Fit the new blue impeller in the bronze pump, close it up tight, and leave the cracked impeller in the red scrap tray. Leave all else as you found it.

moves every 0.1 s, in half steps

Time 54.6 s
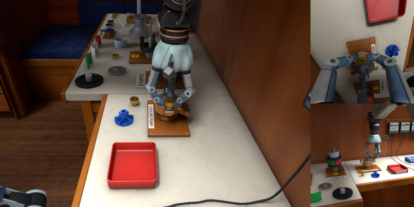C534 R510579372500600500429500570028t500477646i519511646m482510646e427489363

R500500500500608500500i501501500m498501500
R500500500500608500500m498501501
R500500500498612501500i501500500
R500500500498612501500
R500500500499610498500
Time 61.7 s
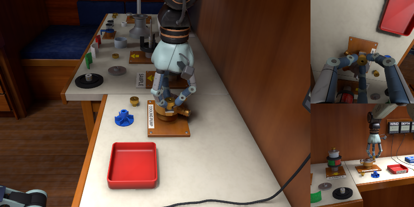C534 R510579372500600500406500535025t500479646i518510647m483510647e427489363

R500500500500606500500
R501502502500610500500i501501500
R500500500500610500500t500501500i501501500m498500500
R500500500500610500500t500500501m498501500
R500500500500610500500t500499500m498501500
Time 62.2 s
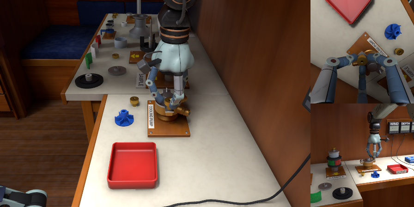C534 R510579372500600500483500598028t500478647i520511647m481511647e427489363

R500500500498610501500m498501500
R500500500498610501500t500499500
R500500500499610498500
R500500500499612498500
R500500500500608500500
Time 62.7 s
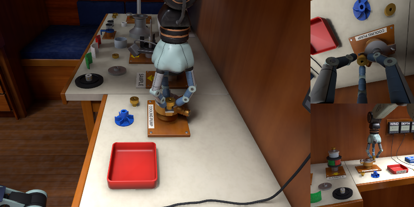C534 R510579372500600500577500564030t500477647i520511647m480512647e427489363

R500500500500608500500
R500500500500610500500
R500500500500610500500
R500500500500608500500
R500500500499610498500
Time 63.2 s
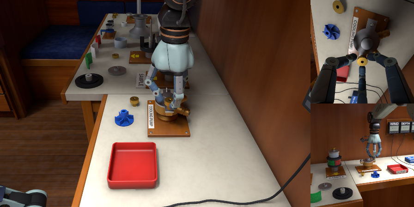C534 R510579372500600500594500465030t500477647i520511647m480512647e427490363

R500500500499610498500
R500500500500608500500
R500500500500608500500
R500500500500610500500
R500500500500610500500
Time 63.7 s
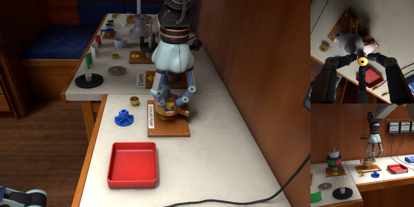C534 R510579372500600500518500402030t500477647i520511647m480512647e427489363

R500500500500612500500
R500500500498610501500
R500500500497608500500
R500500500499608498500
R500500500499610498500
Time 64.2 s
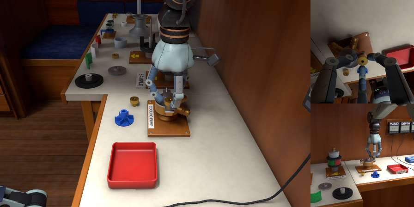C534 R510579372500600500423500436030t500477647i520511647m480512647e427489363

R500500500500602500500
R500500500500562500500
hold
hold
hold
Rt500505500i495497500m504497500
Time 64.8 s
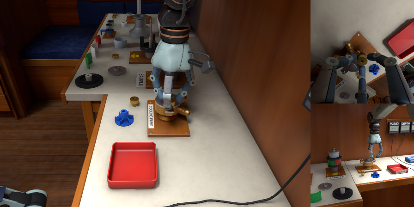C534 R510579372500600500405500469030t500477647i520511647m480512647e427489363

hold
R500502500500498500500t500505500i495497500m505497500
R501502502500496500500t500501500i499500499m505498500
R500502503500488500500t500502499i497498498m502499499
R498502501500474500500t500506497i490494495m507496496
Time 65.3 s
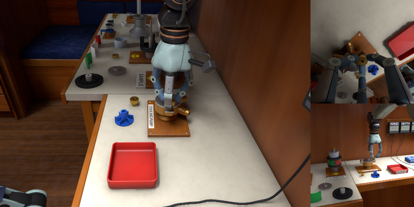C534 R510579372500600500407500462022t500481647i517510647m484509647e427489363

R500502500500442500500t500511495i484490492m512493493
R500500500501410502500t500514494i481488490m516492491
R500500500501396502500
R501500502500392500500i483488490
R500500503502390499500
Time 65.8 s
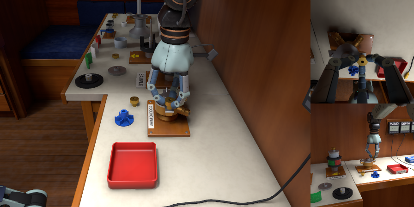C534 R510579372500600500470500405019t500483646i515510647m485508646e427490364

R498500501503390500500t500512494
R500500500501392502500
R501500502500394500500
R500500503500392500500
R498500501501392502500
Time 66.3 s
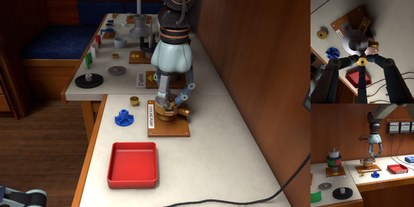C534 R510579372500600500566500425019t500483646i515510647m484508646e427489363

R501500502501392502500
R501500502501392502500
R498498501500394500500i485487490m517493491
R498498501502392499500
R500500503501390502500
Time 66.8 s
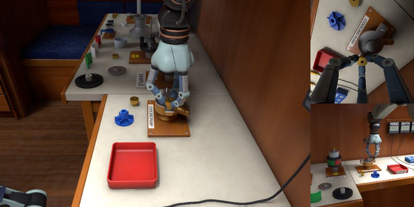C534 R510579372500600500598500519019t500482646i515509646m484508646e427489363

R500500503501394502500
R500498503500392500500
R498498501500392500500
R498500501501392502500
R498500501501394502500
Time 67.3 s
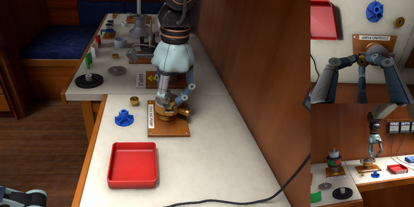C534 R510579372500600500535500594019t500482646i515509646m484508646e427490363

R498498501500394500500
R498498501500390500500
R498498501501392502500
R498498501501394502500
R500498500500392500500
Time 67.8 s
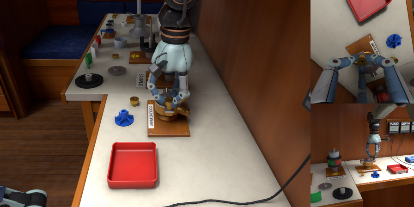C534 R510579372499600500446500584019t500481646i515508646m485508646e427490363

R500498500502392499500
R500498500502392499500
R500498500500398500500
R500498500500438500500
hold
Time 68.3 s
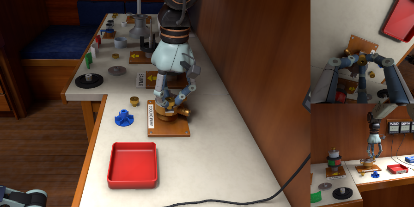C534 R510579372500600500401500512019t500482646i516509646m485508646e427489363

hold
Rt500511495i487489493m513495494
Rt500509496i489490494m511496495
hold
hold
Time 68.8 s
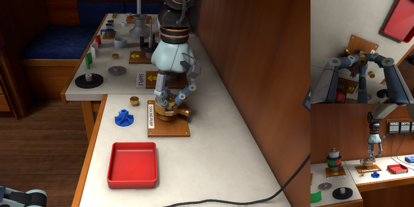C534 R510579372500600500401500511020t500482646i517508647m485509646e427489363

R500498500
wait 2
Rt500505498i494495497m505497498
R500496500500508500500t500499500i499500500m500499500
R500496500500548500500t500498500i502501500m498501500
R500498500500588500500t500496500i503502500m497502500
R500500500500604500500
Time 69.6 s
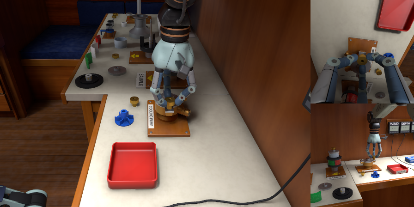C534 R510578372500600500410500544025t500479647i519509647m483510646e427489363

R500500500500610500500
R500500500498608501500i501501500m498501500
R500500500498608501500i501501499
R500502500499608498500
R500500500499610498500i500501500m499500500
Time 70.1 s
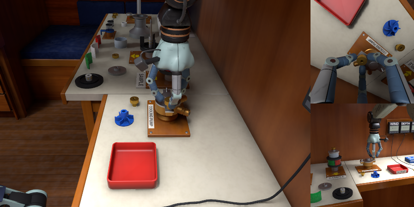C534 R510579372500600500493500600030t500477647i521511647m481512646e427489363

R500500500500608500500i500501500
R500500500500608500500
R500500500500610500500
R500500500500610500500
R500500500500610500500
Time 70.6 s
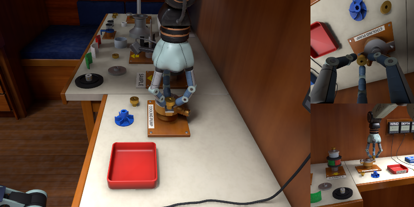C534 R510579372500600500582500557030t500477647i521512647m480511646e427489363

R500500500500604500500
R500500500500564500500
R500500500500520500500
hold
hold
Rt500505500i496498500m504498500
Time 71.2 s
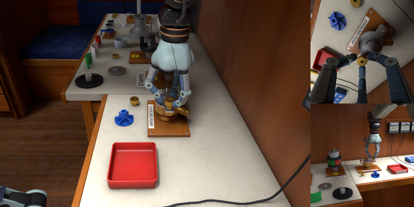C534 R510579372500600500599500511030t500477647i521512647m480511646e427489363

R500502500
R500502500500498500500t500505500i496498500m504498500
R500502500500496500500t500501500i496497500m499500500
R500502500500488500500i496497500m499500500
R500504500500474500500t500503499i497498499m504498499
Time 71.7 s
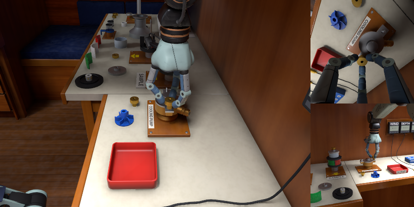C534 R510579372500600500599500515024t500480647i516509647m481511647e427489363

R500502500500442500500t500508497i493496496m511494496
R500502500500412500500t500510496i491495494m513493494
R500500500500398500500t500510495i490494494m513493493
R500500500500394500500t500511495i489493494m514493493
R500500500500394500500t500512494i488492493m516492492
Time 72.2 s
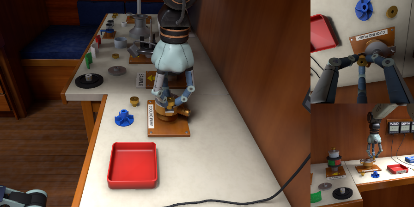C534 R510579372500600500566500575020t500482646i515509646m483509646e427489363

R500500500501396502500t500513494i486491492m517492491
R501498502501396502500
R501498502500394500500t500513494i487490492
R501496502500394500500
R501496502500394500500
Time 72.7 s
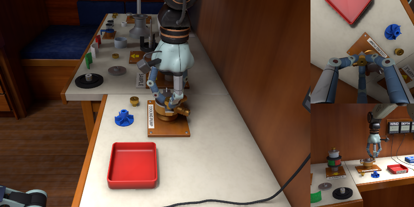C534 R510579372500600500463500593020t500482646i515508646m484509646e427490363

R501496502502392499500
R501494502502394499500
R500494500500396500500
R500496500501402502500
R498498501501438502500
